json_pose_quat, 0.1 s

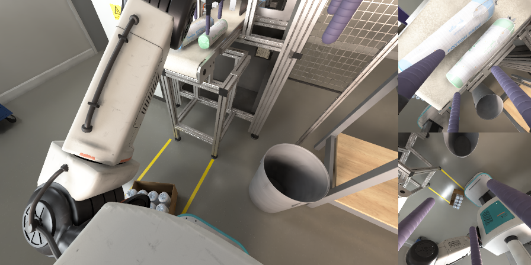R 433 -36 1184, 0 0 -100, 0 -100 0, 116. L 836 386 999, 30 15 -94, 82 -55 17, 104. Head 29 53. Camera 120 36 1265, 52 29 -80, 48 -88 0
{"right": {"position": [0.433, -0.036, 1.184], "rotation": [0.000, 1.000, 0.000, -0.001], "gripper": 0.116}, "left": {"position": [0.836, 0.386, 0.999], "rotation": [0.005, 0.865, 0.472, 0.169], "gripper": 0.104}, "head": [0.501, 0.930]}

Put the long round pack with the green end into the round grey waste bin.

{"right": {"position": [0.434, -0.037, 1.184]}, "left": {"position": [0.840, 0.388, 0.985], "rotation": [0.004, 0.863, 0.476, 0.168]}}
